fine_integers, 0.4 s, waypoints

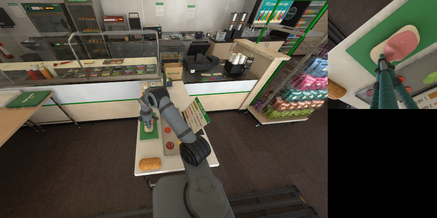R 598 228 55, 0 -1 -100, 99 15 0, 8. Camera 21 160 843, 70 -8 -71, -11 -99 0
59835,22798,5474,20411,23829,-67,827

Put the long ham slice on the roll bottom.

59850,22827,5491,20406,23840,-67,3550
